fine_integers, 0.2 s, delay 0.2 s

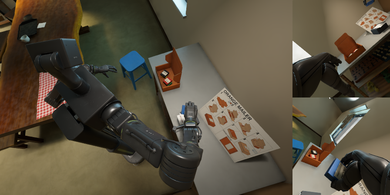R 377 -353 329, 36 25 -90, 73 51 44, 49, tips 13 7 104, 17 69 105, 3 68 105, -10 69 102, -23 65 91. L 269 299 223, 33 -19 -93, -80 46 -38, 78, tips 13 6 105, 17 -84 106, 3 -85 105, -11 -85 102, -23 -84 88. Base. Camera 85 -457 1119, 22 39 -89, 69 -71 -14
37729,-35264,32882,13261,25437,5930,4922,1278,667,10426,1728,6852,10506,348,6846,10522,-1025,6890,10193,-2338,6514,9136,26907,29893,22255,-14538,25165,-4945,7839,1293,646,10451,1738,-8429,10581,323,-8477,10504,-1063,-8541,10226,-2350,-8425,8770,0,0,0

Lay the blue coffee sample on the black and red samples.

37926,-35112,32887,13283,25485,5864,3435,1291,3031,10121,1761,5706,10430,392,5988,10349,-1056,6600,10229,-2340,6498,9136,27047,30032,22178,-14549,25174,-4939,7889,1306,679,10457,1735,-8427,10583,330,-8517,10582,-1060,-8556,10223,-2346,-8439,8763,4562,11460,-1907
